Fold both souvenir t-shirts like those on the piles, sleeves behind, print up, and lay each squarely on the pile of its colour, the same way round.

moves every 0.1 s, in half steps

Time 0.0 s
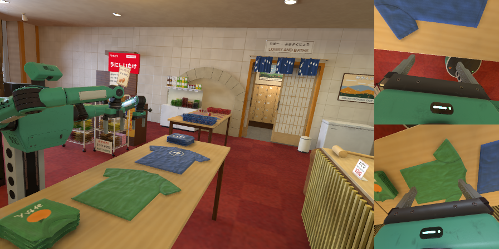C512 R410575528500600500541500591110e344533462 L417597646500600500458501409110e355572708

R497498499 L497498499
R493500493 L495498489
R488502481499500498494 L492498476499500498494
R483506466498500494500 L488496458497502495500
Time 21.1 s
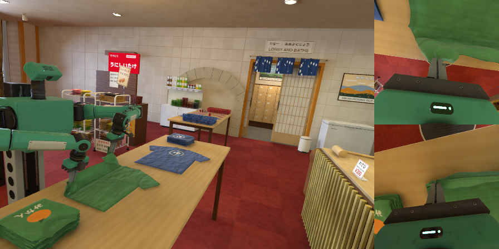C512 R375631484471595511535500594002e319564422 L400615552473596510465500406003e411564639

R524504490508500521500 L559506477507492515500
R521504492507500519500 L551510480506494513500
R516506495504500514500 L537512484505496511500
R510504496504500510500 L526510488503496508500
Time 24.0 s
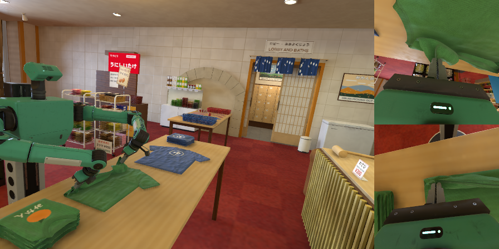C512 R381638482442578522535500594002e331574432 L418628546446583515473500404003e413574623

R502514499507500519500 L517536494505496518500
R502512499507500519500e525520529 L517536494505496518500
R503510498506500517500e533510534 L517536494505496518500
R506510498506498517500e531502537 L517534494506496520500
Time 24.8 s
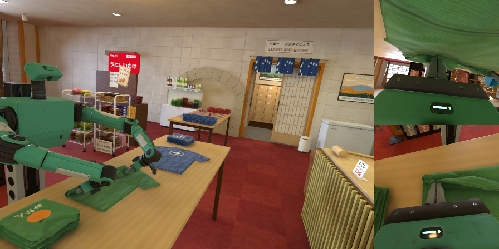C512 R384642481424559528535500594002e340579443 L426642543426565516478500402003e412585606

R498498501 L498500501501500502500
hold
hold
R498498501
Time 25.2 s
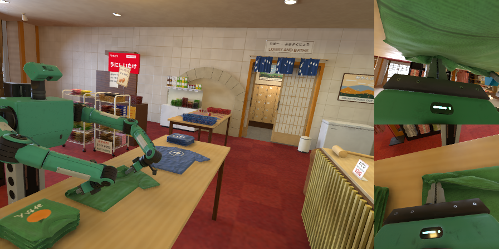C512 R384642481424559528535500594002e341579443 L426643543425564517478500402003e412585605

hold
hold
L498496501
hold
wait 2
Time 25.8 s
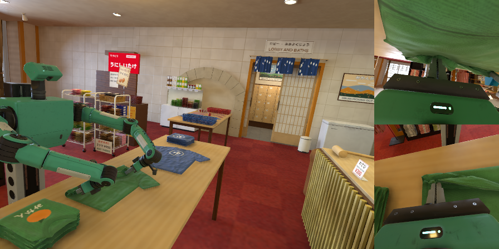C512 R384642481424559528535500594002e341579443 L426642543425564517478500402003e412585605

R496494500498500497500 L492486503498500494500
R492488503496500490500 L483472503498502489500
R490480506495500484500 L472454508495504484500
R485476507492500479500 L461444510493506478500
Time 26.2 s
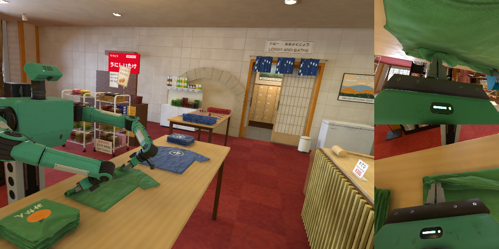C512 R383640482429566526534500594002e338575440 L422636544432571517476500403003e413580612

R482476509491502478500 L455442512493506474500
R480480510491502475500 L449446513493506474500e503450553
R479486511491500475500 L446460515491506475500
R476488510491500475500 L444472516491506475500
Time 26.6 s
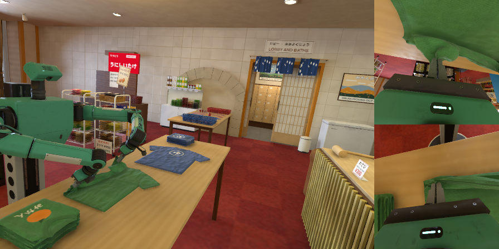C512 R379636484443580521535500594002e331568432 L411626547449584515471500404003e413569625

R474492512491500475500e470468474 L441484518492506476500
R472496513491500475500 L436492519492504476500
R471498514491500475500 L433496521492504476500
R466500514491500475500 L429498523492504476500
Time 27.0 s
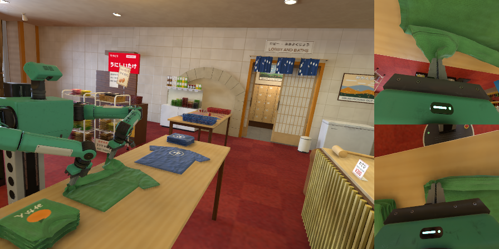C512 R373636487460590515535500594002e324561426 L397625551466593512468500405003e412565635

R465502515491500475500 L428496524492504479500e492482533
R466506514491500478500 L431496525492504479500
R471506511494500483500 L445496521495502484500
R479506508497500488500 L461498513496502490500
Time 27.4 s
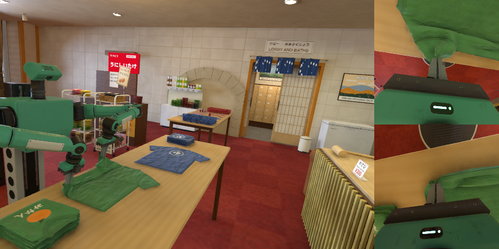C512 R366637489474596510535500594002e318558422 L384624555479597508466500406003e410562641

R490502504 L480498506
L492498503499500498500
R498498501
hold
hold
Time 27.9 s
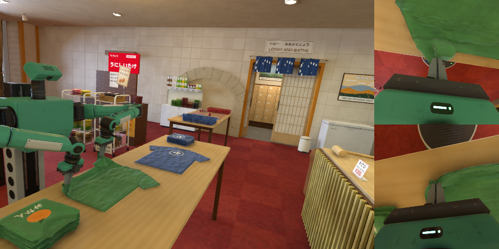C512 R366638489476596510535499594002e317558421 L382624556480598507465500406003e410561642

hold
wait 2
R498498501499500498500
hold
hold
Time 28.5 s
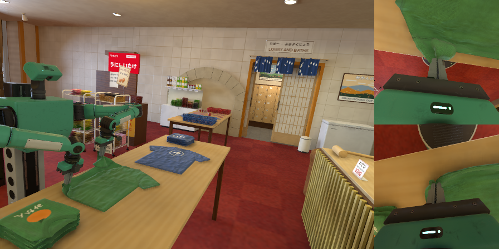C512 R366638489476597509535499594002e316558421 L382624556480598507465500406003e410561642

hold
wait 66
R503496498500500504500 L508498497501500502500
R510494496502500506500 L517498494503500505500
R517494494504500510500 L530498488503502508500
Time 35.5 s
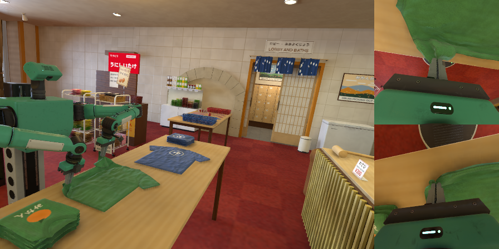C512 R368637489473596510535500594002e318558422 L385624555478597508465500406003e410562641

R521492492506500513500 L540498484504500510500
R524492490505500516500 L548498482506500513500
R526494488506500517500 L554498480507500515500
R529496489507500519500 L555500479505500516500e507508462
